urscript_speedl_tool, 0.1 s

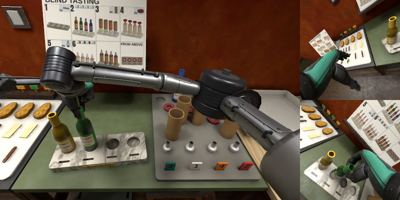R -212 327 342, -1 100 -2, -30 1 95, 17, tips 15 29 124, 24 61 125, 6 61 125, -10 43 56, -22 42 51. L -486 295 137, 0 100 0, 37 0 -93, 96, tips 15 12 123, 21 -106 124, 4 -106 125, -13 -107 122, -28 -104 102. Base. Head -22 33. Camera 536, 2 62 78, 100 -4 0

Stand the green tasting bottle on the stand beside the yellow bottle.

speedl(in_tool([-0.004, -0.001, 0.038, 0.00, 0.00, 0.00]), a=5) # right
rq_move(248) # right
set_thumb([0.000, 0.000, 0.000]) # right
set_index([0.000, 0.000, 0.000]) # right
set_middle([0.000, 0.000, 0.000]) # right
set_ring([0.000, 0.000, 0.000]) # right
set_little([0.000, 0.000, 0.000]) # right
speedl(in_tool([0.000, 0.000, 0.000, 0.00, 0.00, 0.00]), a=5) # left
rq_move(0) # left
set_thumb([0.000, 0.000, 0.000]) # left
set_index([0.000, 0.000, 0.000]) # left
set_middle([0.000, 0.000, 0.000]) # left
set_ring([0.000, 0.000, 0.000]) # left
set_little([0.000, 0.000, 0.000]) # left
set_base([0.000, 0.000, 0.00])
set_head([0.00, 0.00])
